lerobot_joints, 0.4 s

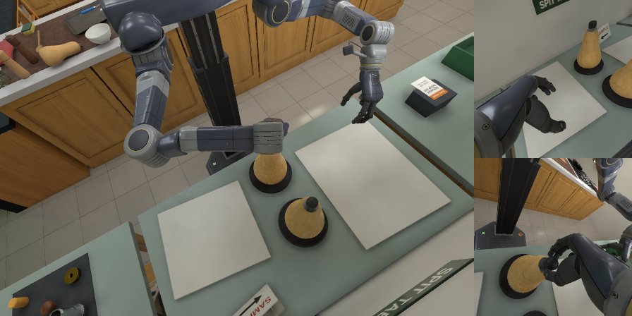R joints 18 83 -82 74 118 -92 -84, 416 -3 243, 0 0 -100, -78 62 1, 29, tips 15 25 125, 24 69 125, 6 68 126, -10 40 66, -21 39 59. L joints 91 70 -85 105 90 -61 5, 440 309 217, -7 -35 -93, -98 18 0, 70, tips 15 -5 124, 24 -89 125, 6 -89 125, -10 -40 66, -21 -39 60. Torso joints 636. Base. Camera 757 -198 866, -48 11 -87, 45 88 -14
{"right_j1.pos": 17.8, "right_j2.pos": 83.2, "right_j3.pos": -82.1, "right_j4.pos": 73.7, "right_j5.pos": 118.4, "right_j6.pos": -92.2, "right_j7.pos": -83.8, "right_grip.pos": 30, "right_thumb_x.pos": 15.3, "right_thumb_y.pos": 24.7, "right_thumb_z.pos": 124.6, "right_index_x.pos": 23.8, "right_index_y.pos": 69.1, "right_index_z.pos": 125.2, "right_middle_x.pos": 5.9, "right_middle_y.pos": 67.7, "right_middle_z.pos": 125.8, "right_ring_x.pos": -9.7, "right_ring_y.pos": 40.2, "right_ring_z.pos": 66.1, "right_little_x.pos": -20.9, "right_little_y.pos": 39.5, "right_little_z.pos": 59.2, "left_j1.pos": 90.9, "left_j2.pos": 70.0, "left_j3.pos": -85.4, "left_j4.pos": 104.5, "left_j5.pos": 89.9, "left_j6.pos": -61.2, "left_j7.pos": 4.6, "left_grip.pos": 73, "left_thumb_x.pos": 14.9, "left_thumb_y.pos": -4.5, "left_thumb_z.pos": 124.5, "left_index_x.pos": 24.2, "left_index_y.pos": -89.2, "left_index_z.pos": 125.4, "left_middle_x.pos": 6.4, "left_middle_y.pos": -89.2, "left_middle_z.pos": 125.0, "left_ring_x.pos": -9.6, "left_ring_y.pos": -39.9, "left_ring_z.pos": 65.6, "left_little_x.pos": -21.4, "left_little_y.pos": -38.7, "left_little_z.pos": 59.6, "t1.pos": 636.3, "forward.pos": 0.0, "left.pos": 0.0, "turn_left.pos": 0.0}

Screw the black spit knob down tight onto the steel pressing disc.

{"right_j1.pos": 15.2, "right_j2.pos": 84.2, "right_j3.pos": -82.8, "right_j4.pos": 70.8, "right_j5.pos": 119.1, "right_j6.pos": -95.8, "right_j7.pos": -90.0, "right_grip.pos": 12, "right_thumb_x.pos": 15.5, "right_thumb_y.pos": 33.0, "right_thumb_z.pos": 122.8, "right_index_x.pos": 23.0, "right_index_y.pos": 65.0, "right_index_z.pos": 124.4, "right_middle_x.pos": 5.9, "right_middle_y.pos": 62.0, "right_middle_z.pos": 124.0, "right_ring_x.pos": -9.8, "right_ring_y.pos": 40.1, "right_ring_z.pos": 65.7, "right_little_x.pos": -20.7, "right_little_y.pos": 39.5, "right_little_z.pos": 59.2, "left_j1.pos": 90.8, "left_j2.pos": 70.1, "left_j3.pos": -85.4, "left_j4.pos": 104.6, "left_j5.pos": 89.9, "left_j6.pos": -61.2, "left_j7.pos": 4.7, "left_grip.pos": 72, "left_thumb_x.pos": 15.0, "left_thumb_y.pos": -4.1, "left_thumb_z.pos": 124.5, "left_index_x.pos": 24.2, "left_index_y.pos": -88.6, "left_index_z.pos": 125.4, "left_middle_x.pos": 6.4, "left_middle_y.pos": -89.2, "left_middle_z.pos": 124.9, "left_ring_x.pos": -9.6, "left_ring_y.pos": -39.9, "left_ring_z.pos": 65.8, "left_little_x.pos": -21.3, "left_little_y.pos": -39.3, "left_little_z.pos": 59.3, "t1.pos": 636.0, "forward.pos": -0.1, "left.pos": 0.1, "turn_left.pos": 0.0}
